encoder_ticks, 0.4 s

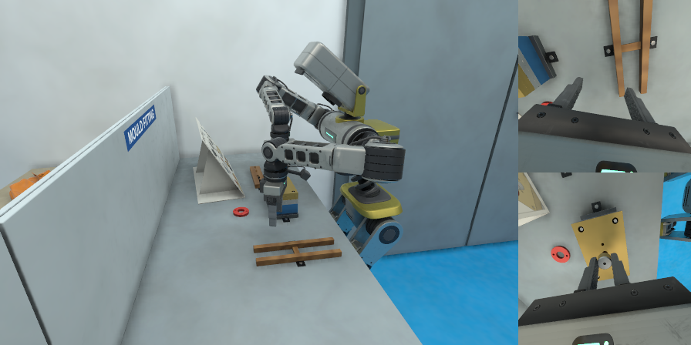R joints 122 5 -102 104 -60 76 1, 314 52 146, -1 0 -100, -100 0 1, 24. L joints 123 64 -119 119 -77 84 28, 373 270 99, 0 0 -100, 40 92 0, 76. Torso joints 357. Base. Camera 524 1054 568, -12 -92 -38, -99 14 -3
3437,2108,892,3229,1369,2910,2064,24,3449,2774,691,3407,1169,3004,2365,76,357,0,0,2048

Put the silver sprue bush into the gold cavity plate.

3423,2098,881,3232,1352,2889,2075,0,3430,2772,680,3407,1149,2986,2407,76,357,0,0,2048
